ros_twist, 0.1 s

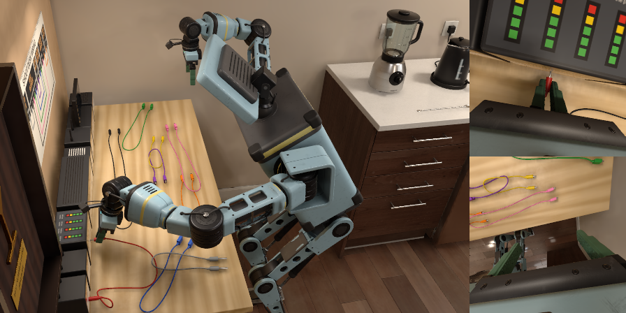R 313 -475 285, 0 0 -100, 0 -100 0, 110. L 709 163 49, 37 0 -93, 0 -100 0, 11. Base. Camera 568 1290 1184, -21 -78 -59, -97 22 5

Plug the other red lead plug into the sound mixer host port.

right_twist: {linear: {x: 0.000, y: 0.000, z: 0.000}, angular: {x: 0.00, y: 0.00, z: 0.00}}
right_gripper: {position: 0.110}
left_twist: {linear: {x: 0.024, y: -0.002, z: -0.002}, angular: {x: 0.00, y: 0.00, z: 0.00}}
left_gripper: {position: 0.000}
cmd_vel: {linear: {x: 0.000, y: 0.000}, angular: {z: 0.00}}
